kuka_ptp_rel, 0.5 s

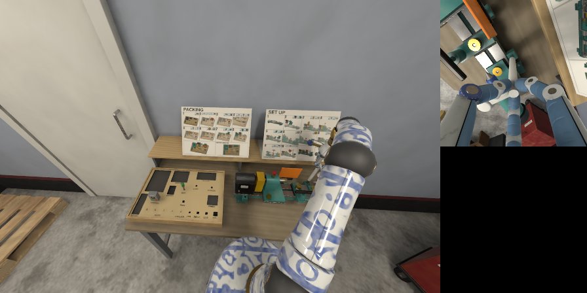R joints 31 47 -4 61 4 70 24, 563 -328 225, 4 -2 -100, 51 -86 3, 9, tips 0 -11 146, 10 5 146, -12 8 146. Torso joints 580. Base. Head 4 42. Camera 24 157 811, 74 5 -67, 7 -100 0

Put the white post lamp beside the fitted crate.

PTP_REL {A1 0.08, A2 -1.62, A3 -0.17, A4 -2.91, A5 -0.03, A6 4.53, A7 -0.01}
GRIP(18.3)
SET_thumb({thumb_x -1.0, thumb_y 2.6, thumb_z -1.7})
SET_index({index_x -3.3, index_y -0.4, index_z -3.8})
SET_middle({middle_x 3.1, middle_y -3.4, middle_z -4.5})
